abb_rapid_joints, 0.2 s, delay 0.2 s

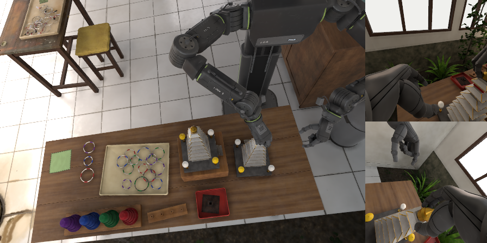R joints 114 42 -122 105 86 -39 29, 549 -119 1123, -2 -2 -100, 80 61 -3, 32, tips 13 17 104, 20 62 105, 6 61 105, -8 34 55, -19 33 48. L joints 68 45 -74 110 50 -48 86, 557 44 1115, 2 -64 -77, -100 -3 0, 28, tips 12 -11 104, 12 -67 105, 5 -36 62, -8 -34 55, -18 -33 50. Torso joints 845. Base. Camera 892 -304 2073, -41 -13 -90, -1 99 -14
T_ROB_R: MoveAbsJ [113.8,42.2,-121.7,105.1,85.9,-38.6,29.0], vmax, fine, tool0;
T_ROB_R: g_MoveTo 32.3;
T_ROB_R: Set_thumb [12.9,16.8,104.4];
T_ROB_R: Set_index [19.6,61.8,105.2];
T_ROB_R: Set_middle [5.6,61.5,104.8];
T_ROB_R: Set_ring [-8.4,33.6,54.9];
T_ROB_R: Set_little [-18.6,33.4,47.6];
T_ROB_L: MoveAbsJ [67.9,45.1,-73.9,110.1,50.4,-47.9,86.2], vmax, fine, tool0;
T_ROB_L: g_MoveTo 28.3;
T_ROB_L: Set_thumb [12.3,-11.0,104.1];
T_ROB_L: Set_index [12.5,-67.5,105.4];
T_ROB_L: Set_middle [5.4,-36.3,62.1];
T_ROB_L: Set_ring [-8.1,-34.1,55.2];
T_ROB_L: Set_little [-18.1,-33.0,50.0];
Set_torso [845.3];
Set_base [0.0,0.0,0.0];

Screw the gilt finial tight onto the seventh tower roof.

T_ROB_R: MoveAbsJ [94.3,38.7,-97.4,79.3,126.0,-65.6,-61.5], vmax, fine, tool0;
T_ROB_R: g_MoveTo 30.2;
T_ROB_R: Set_thumb [12.9,19.3,104.4];
T_ROB_R: Set_index [19.6,59.3,105.2];
T_ROB_R: Set_middle [5.7,59.4,104.9];
T_ROB_R: Set_ring [-8.4,33.6,55.2];
T_ROB_R: Set_little [-18.2,32.9,49.7];
T_ROB_L: MoveAbsJ [68.0,45.1,-73.9,110.1,50.5,-48.0,86.1], vmax, fine, tool0;
T_ROB_L: Set_thumb [12.4,-11.0,104.1];
T_ROB_L: Set_index [12.5,-68.1,105.4];
T_ROB_L: Set_middle [5.4,-37.1,61.4];
T_ROB_L: Set_ring [-8.1,-34.0,54.7];
T_ROB_L: Set_little [-17.8,-32.6,49.8];
